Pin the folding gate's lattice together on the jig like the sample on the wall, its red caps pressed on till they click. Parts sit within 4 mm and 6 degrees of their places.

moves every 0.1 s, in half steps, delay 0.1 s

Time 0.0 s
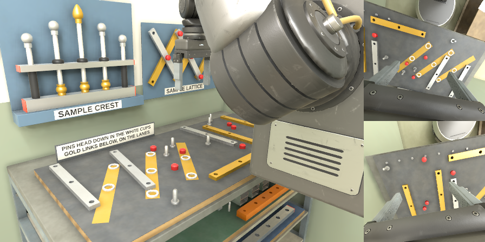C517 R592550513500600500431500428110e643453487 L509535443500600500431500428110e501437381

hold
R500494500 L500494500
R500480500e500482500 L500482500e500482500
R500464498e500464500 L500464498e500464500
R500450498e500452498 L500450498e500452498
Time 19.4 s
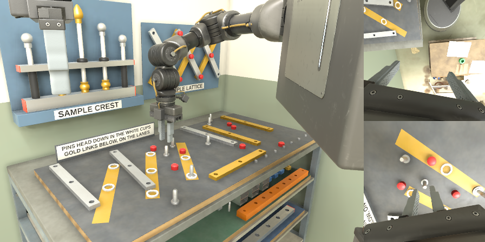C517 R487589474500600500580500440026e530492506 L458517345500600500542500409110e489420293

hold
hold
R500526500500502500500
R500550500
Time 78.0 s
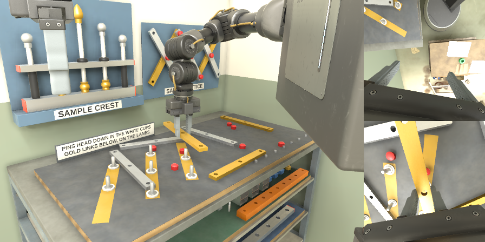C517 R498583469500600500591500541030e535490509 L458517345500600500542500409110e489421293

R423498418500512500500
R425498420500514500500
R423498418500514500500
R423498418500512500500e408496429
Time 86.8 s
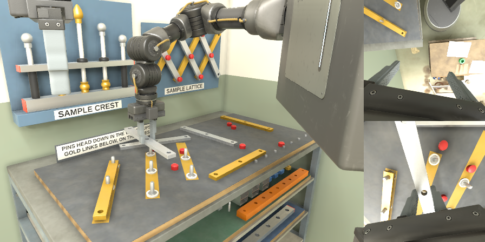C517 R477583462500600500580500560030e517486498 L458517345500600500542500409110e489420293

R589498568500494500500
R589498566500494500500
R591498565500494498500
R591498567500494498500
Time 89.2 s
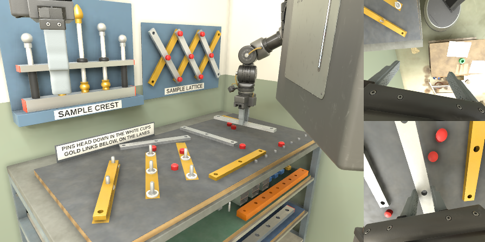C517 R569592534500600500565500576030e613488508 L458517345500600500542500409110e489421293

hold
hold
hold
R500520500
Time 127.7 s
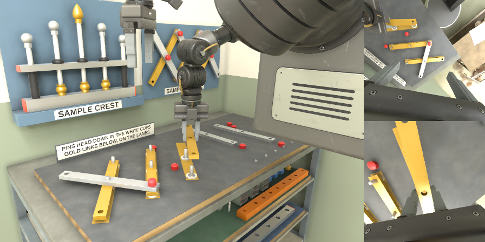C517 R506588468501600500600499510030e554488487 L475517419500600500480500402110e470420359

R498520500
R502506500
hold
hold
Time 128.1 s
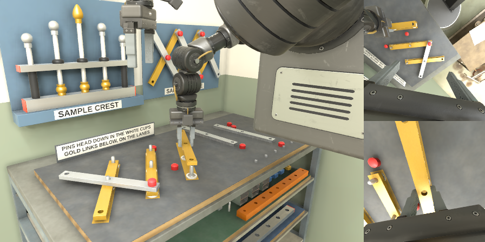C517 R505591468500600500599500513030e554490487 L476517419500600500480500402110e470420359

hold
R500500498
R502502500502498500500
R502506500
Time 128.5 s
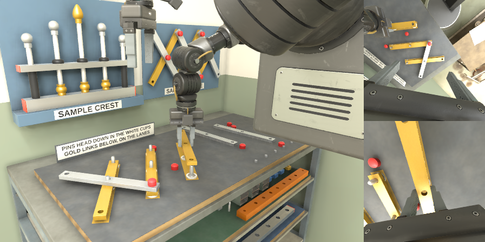C517 R504592468500600500599500513030e553491487 L476517419500600500480500402110e470420359

R502508500
R500510498
R500510498
R500510500
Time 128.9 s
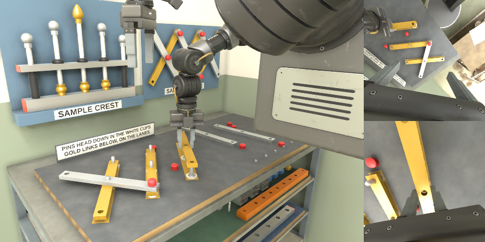C517 R504594468500600501599500514030e553492486 L476517419500600500480500402110e470420359

R502510500
R502510500
R500510500
R500510500
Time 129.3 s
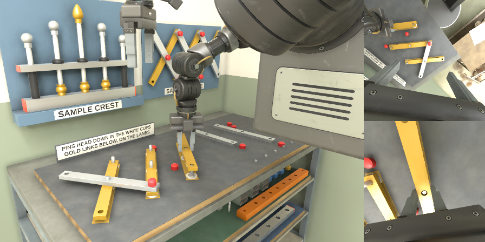C517 R505596468500600501599500514030e553494486 L476517419500600500480500402110e470420359

R500510498
R500510498
R500510500
R502510500
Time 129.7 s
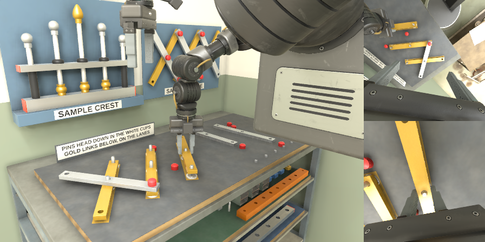C517 R504599468500600501599500514030e552496486 L476517419500600500480500402110e470420359

R502510500
R500508500
R500508500
hold
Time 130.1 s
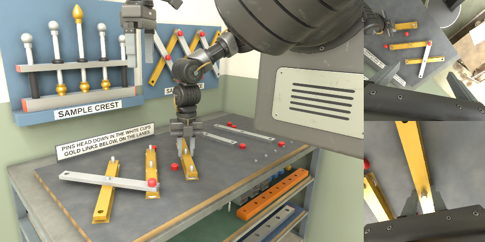C517 R505601468500600501599500513030e552498485 L476517419500600500480500402110e470420359

hold
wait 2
R500502500500500500510
R500502500500500500508
hold
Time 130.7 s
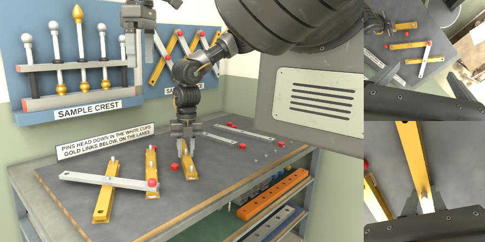C517 R505601468500600500599500513037e552498485 L476517419500600500480500402110e470420359

hold
R500496500
R502476500e501478504
R507454505500498500500e508460511
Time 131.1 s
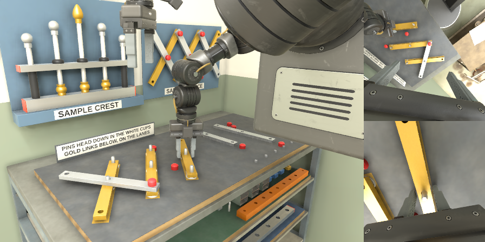C517 R505600468500600500599500514038e552497486 L476517419500600500480500402110e470420359

R524440522500492500500e529448525
R544440543500486500504e550448540
R562456562500480500500e567458547
R574474576500478500500e575466546
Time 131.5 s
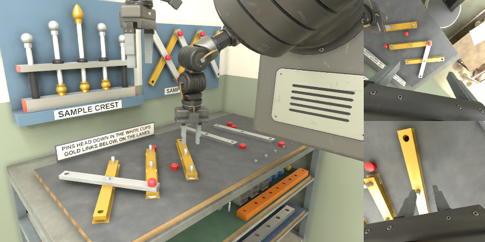C517 R512589476500600501597500522042e561487493 L476517419500600500480500402110e470420359

R581490581500476500500
R583496581500474498500
R580500577500474498500
R581500579500474500500
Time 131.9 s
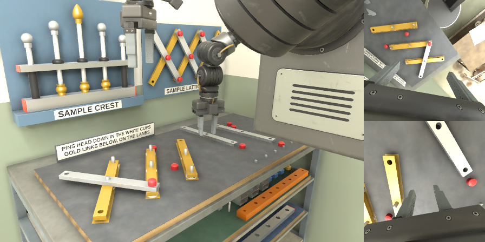C517 R529588493500600501592500540042e578483502 L476517419500600500480500402110e470421359

R581500581500474500500e588502529
R581500581500474500500e590508525
R581502581500474500500e587516519
R581500581500474500500e582512514
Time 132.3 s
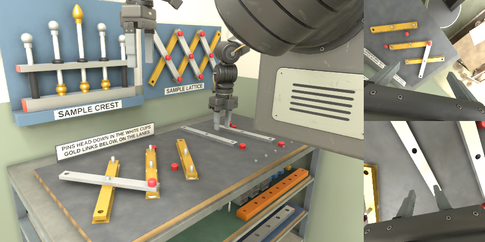C517 R545588510500600500583500556042e596484507 L476517419500600500480500402110e470421359

R581498581500474500500
R578500578500474500500e568508506
R572502573500476500500e558510504
R561504560500478500500
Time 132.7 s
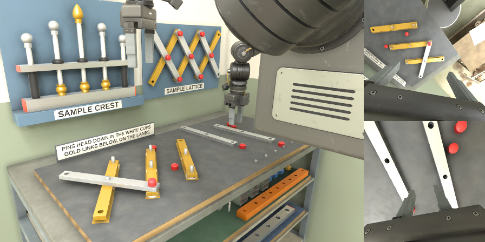C517 R561588526499600500572501570042e611486509 L476517419500600500480500402110e470421359

R549506546502484500500
R532506531502490500500
R515504518
R505502505500498498500
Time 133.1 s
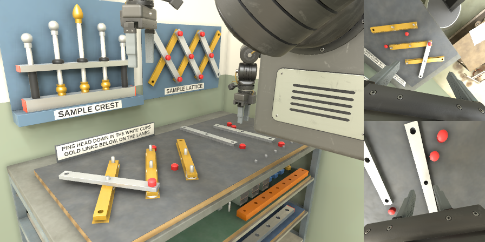C517 R569589534499600500566500576042e615486509 L476517419500600500480500402110e470421359

hold
hold
hold
R500526500
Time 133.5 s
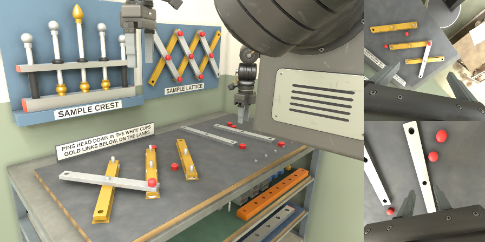C517 R569589534500600500565500576042e614486509 L476517419500600500480500402110e470421359

R500552500
R500562500
R498552500
R500538500
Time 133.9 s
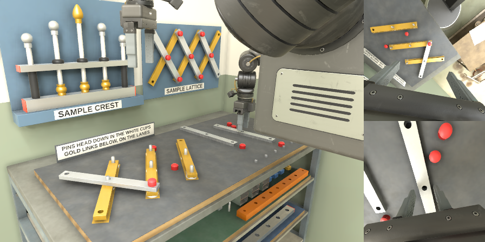C517 R568600534500600500565500576042e611493509 L476517419500600500480500402110e470421359

R502522500
R500508500
hold
R500500500
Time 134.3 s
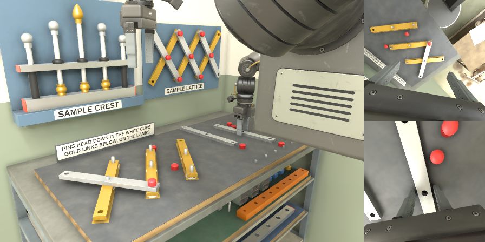C517 R569603534500600500565500576042e610495508 L476517419500600500480500402110e470421359

R500500500500500500460
R500500500500500500460
R500500500500500500460
hold
hold
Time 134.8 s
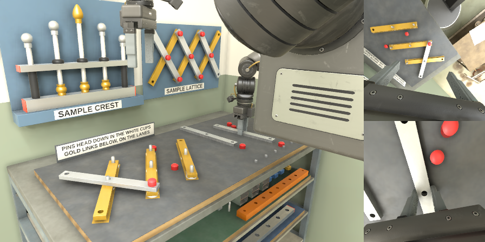C517 R569603534500600500565500576030e610495508 L476517419500600500480500402110e470421359

hold
R500478498
R500452498
R492426491500498502500
R480414479500496500500
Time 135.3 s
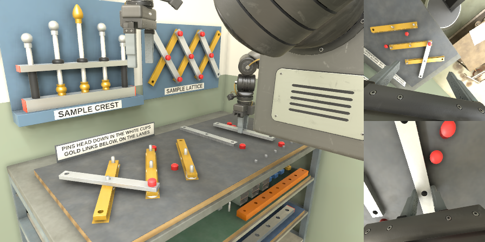C517 R569597534500600500565500576030e613490509 L476517419500600500480500402110e470421359

R458426459500490500500
R436446438500486500500
R424472426500484500500
R420488423500484500500
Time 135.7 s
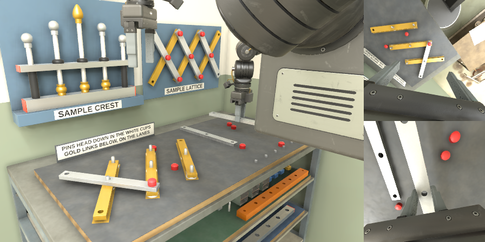C517 R559584524499600500559500581030e609484508 L476517419500600500480500402110e470421359

R421498420500484500500
R421498420500482500500
R423496420500482500500
R421498420500482500500e420496483
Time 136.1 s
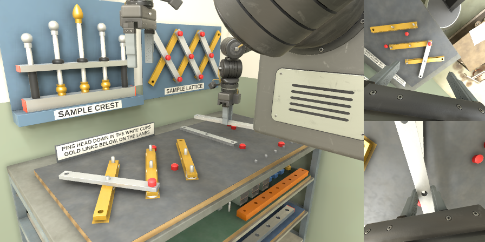C517 R543584508500600501549500587030e594484507 L476517419500600500480500402110e470421359

R421498420498484500500e419496480
R421498420498484500500e414498472
R421498420500482500500
R424498422500482500500
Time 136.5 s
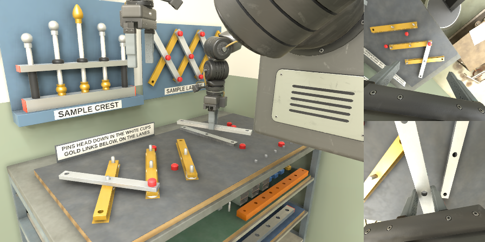C517 R527584491500600500538500592030e577484501 L476517419500600500480500402110e470421359

R424500422500484500500
R424506424500484502500
R431516429500484502500
R443526443500488500500
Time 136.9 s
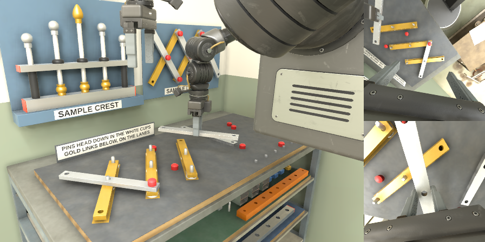C517 R511585475500600500527500596030e560487492 L476517419500600500480500402110e470421359

R463530464500492500500
R483530483
R495520495
hold
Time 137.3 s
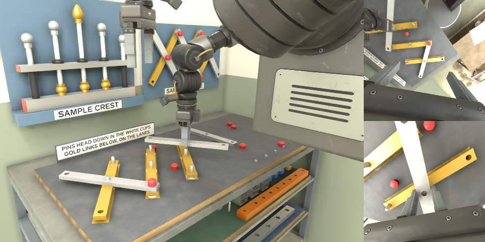C517 R504591468500600500522500598030e554492487 L475517419500600500480500402110e470421359

hold
hold
hold
R502500498
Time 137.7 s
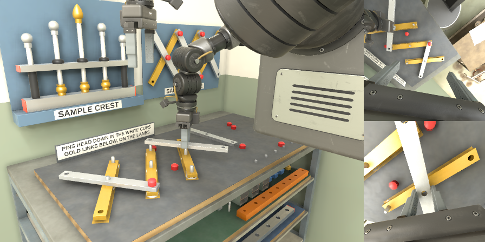C517 R504592468500600500522500598030e554492487 L476517419500600500480500402110e470421359

R502504498500500498500
R504506499
R502508500
R500510500
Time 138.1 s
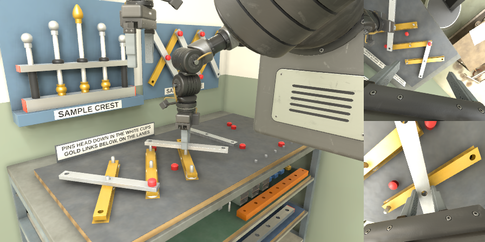C517 R505593468501600500522500598030e554493487 L476517419500600500480500402110e470421359

R500510498
R500510498
R500510498
R500510498
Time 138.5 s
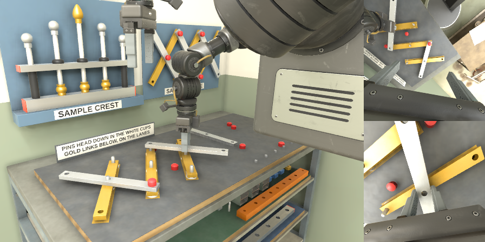C517 R505595468501600500522500598030e553495487 L476517419500600500480500402110e470421359

R500510500
R500510500
R502510500
R502508500
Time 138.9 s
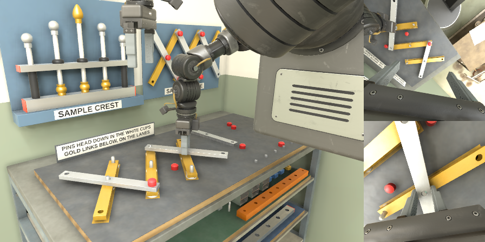C517 R505598468501600500522500598030e553497486 L476517419500600500480500402110e470421359

hold
hold
R500502500500500500510 L510512512500492500460
R502498500500500500508 L519526527500484500460
